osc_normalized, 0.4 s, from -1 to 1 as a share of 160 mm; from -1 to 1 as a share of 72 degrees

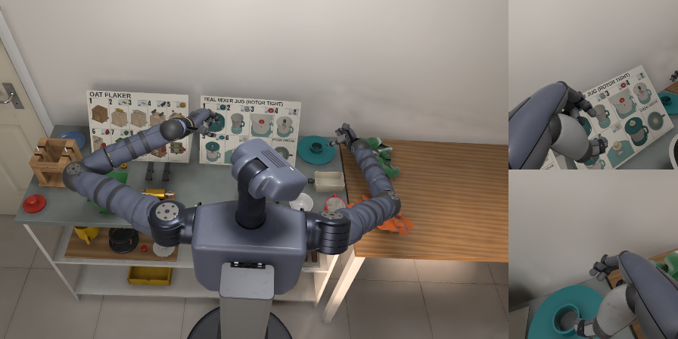R 741 -354 111, 39 59 -71, 83 -55 0, 70, tips 15 5 124, 24 89 125, 6 89 125, -10 40 66, -22 39 59. L 534 142 343, 25 -48 -84, -91 20 -38, 20, tips 15 -22 124, 15 -72 125, 6 -43 74, -10 -40 66, -21 -39 60. Base. Camera -547 14 1460, 63 -1 -78, 4 -100 5

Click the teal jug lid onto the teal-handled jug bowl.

[0.058, 0.339, -0.154, -0.004, 0.000, 0.006, -0.46, 0.000, 0.000, 0.000, 0.000, 0.000, 0.000, 0.000, 0.000, 0.000, 0.000, 0.000, 0.000, 0.000, 0.000, 0.000, 0.000, 0.000, 0.000, 0.000, 0.000, 0.000, 0.58, 0.000, 0.000, 0.000, 0.000, 0.000, 0.000, 0.000, 0.000, 0.000, 0.000, 0.000, 0.000, 0.000, 0.000, 0.000, 0.000, 0.000, 0.000]
